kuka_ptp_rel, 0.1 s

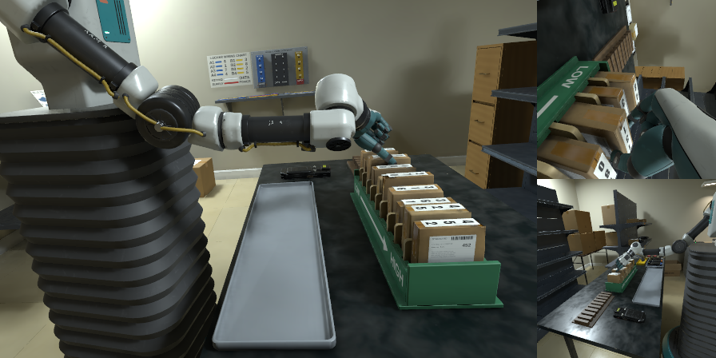R joints 36 -14 52 -142 56 56, 620 117 881, 68 14 -72, -19 98 1, 20, tips 15 23 124, 15 72 125, 7 45 63, -10 43 56, -22 42 51. Torso joints 381. Base. Camera 560 -662 1093, -26 91 -31, 97 25 -9

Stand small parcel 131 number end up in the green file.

GRIP(21.2)
SET_thumb({thumb_x 0.0, thumb_y -2.7, thumb_z 0.1})
SET_index({index_x 0.2, index_y 2.7, index_z 0.1})
SET_ring({ring_x 0.3, ring_y -1.2, ring_z 0.3})
